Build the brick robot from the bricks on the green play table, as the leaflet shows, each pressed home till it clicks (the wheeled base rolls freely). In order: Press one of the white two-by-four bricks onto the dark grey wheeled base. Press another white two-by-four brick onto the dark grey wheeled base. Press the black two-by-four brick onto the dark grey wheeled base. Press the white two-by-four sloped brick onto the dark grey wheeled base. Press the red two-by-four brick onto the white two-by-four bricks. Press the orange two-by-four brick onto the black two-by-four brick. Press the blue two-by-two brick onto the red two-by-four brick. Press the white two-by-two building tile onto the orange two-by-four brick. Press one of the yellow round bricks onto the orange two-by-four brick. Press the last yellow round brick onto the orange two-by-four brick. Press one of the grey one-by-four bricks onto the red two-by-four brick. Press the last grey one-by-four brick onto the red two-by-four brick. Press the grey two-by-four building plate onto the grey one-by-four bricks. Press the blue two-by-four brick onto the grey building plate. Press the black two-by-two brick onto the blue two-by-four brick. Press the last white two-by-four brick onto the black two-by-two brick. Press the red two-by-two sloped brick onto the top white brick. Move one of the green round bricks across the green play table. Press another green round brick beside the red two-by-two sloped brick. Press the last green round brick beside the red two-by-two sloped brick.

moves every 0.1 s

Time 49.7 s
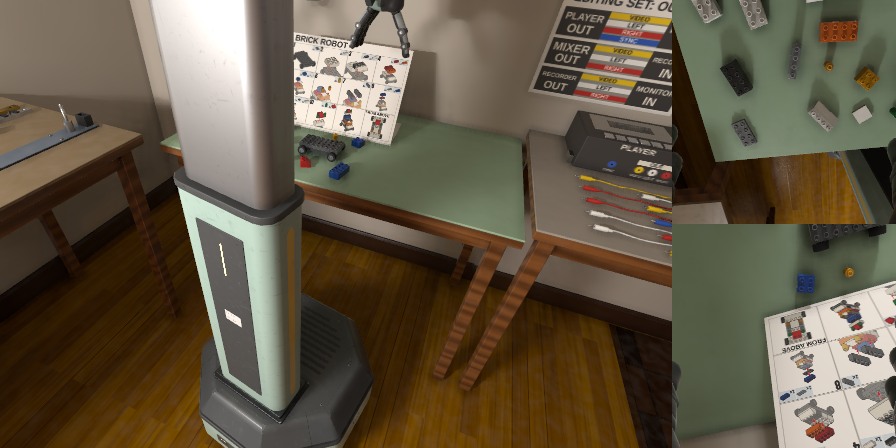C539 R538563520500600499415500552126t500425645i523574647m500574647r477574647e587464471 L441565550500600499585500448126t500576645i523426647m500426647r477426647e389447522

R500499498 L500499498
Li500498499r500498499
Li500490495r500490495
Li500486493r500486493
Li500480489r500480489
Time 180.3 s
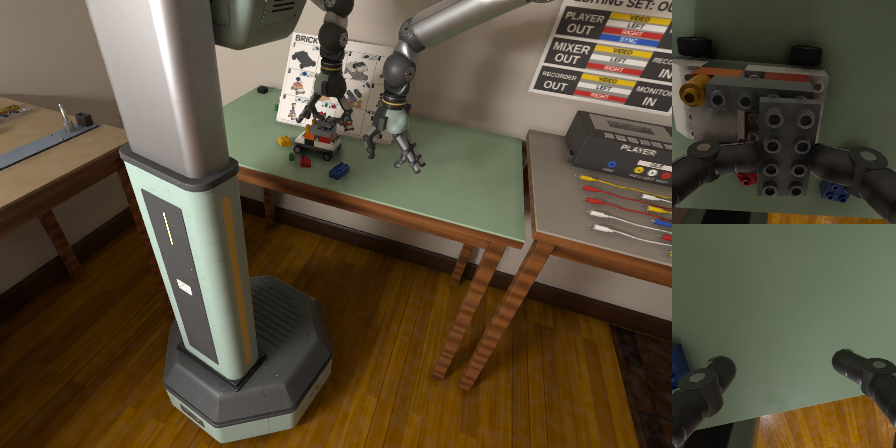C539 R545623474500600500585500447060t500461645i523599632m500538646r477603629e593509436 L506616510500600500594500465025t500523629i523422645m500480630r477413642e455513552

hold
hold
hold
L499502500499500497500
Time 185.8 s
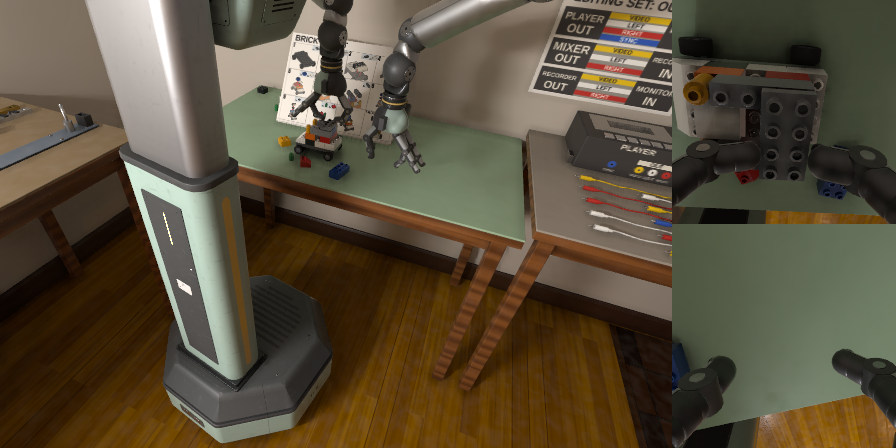C539 R545622474500600500585500447060t500461645i523599632m500538646r477603629e593509436 L507615510501600500594499465025t500523629i523399631m500479630r477397629e454512552

Lt500497500m500505500
Lm500505500
Lt500497500m500505500
Lt500497500m500505500
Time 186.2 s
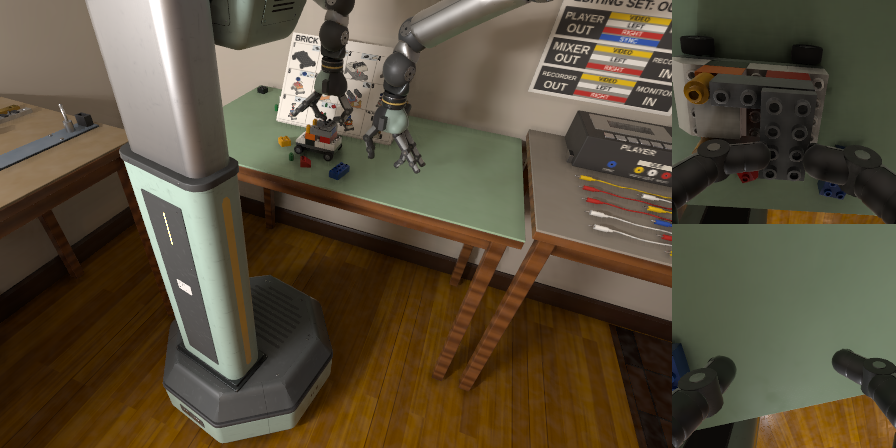C539 R545622474500600500585500447060t500461645i523599632m500538646r477603629e593509436 L507614510500600500594500465016t500520629i523399631m500485631r477397629e455512552

L499500500t500496500m500505500
Lt500496500m500505500
Lt500496500m500505500
Lt500496500m500505500
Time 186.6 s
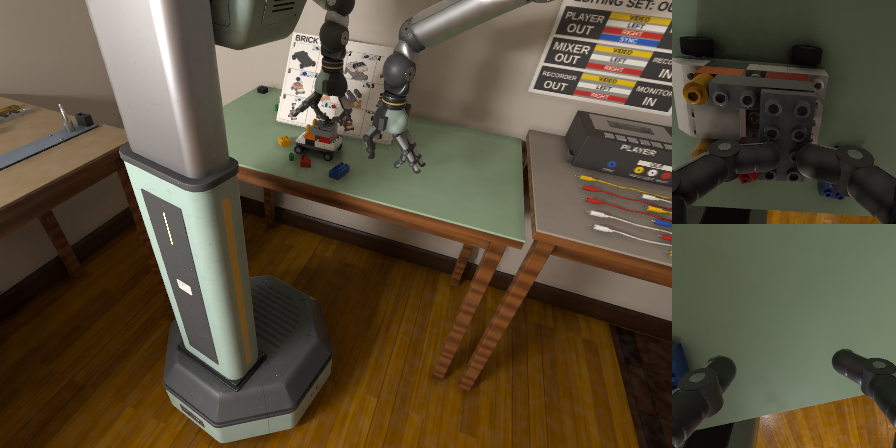C539 R545622474500600500585500447060t500461645i523599632m500538646r477603629e593509436 L507615510500600500594500465008t500516629i523399631m500490631r477397629e455512552

Lt500495500m500505500
L498504500t500495499m500504500
L498509500t500495499m500503500
L497511500t500495499
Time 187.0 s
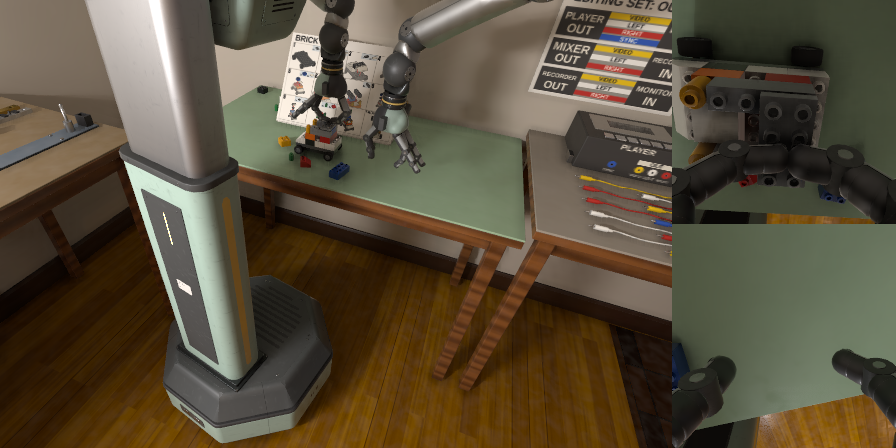C539 R545622474500600500585500447060t500461645i523599632m500538646r477603629e593509436 L507616510500600500594500465000t500510628i523399631m500496629r477397629e455513551

L496513500t500497501
L496512500
Lt500498502
L497504500
